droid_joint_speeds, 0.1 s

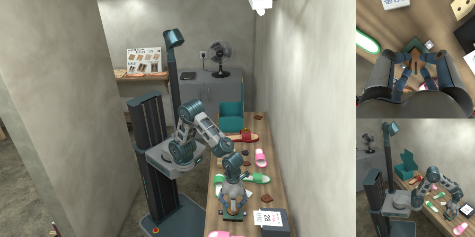R joints 18 -18 14 119 1 47 50, 550 -49 58, 0 -1 -100, 65 -76 1, 40, tips 0 -28 158, 26 0 158, 0 31 158, -28 0 157. Torso joints 581. Base. Camera 1125 -752 1073, -69 53 -50, 65 75 -11

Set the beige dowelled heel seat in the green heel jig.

[0.00, -0.01, 0.01, 0.04, 0.00, -0.05, 0.01, 0.85, 0.000, 0.000, 0.000, 0.000, 0.000, 0.000, 0.000, 0.000, 0.000, 0.000, 0.000, 0.000, 0.000, 0.000, 0.000, 0.00]
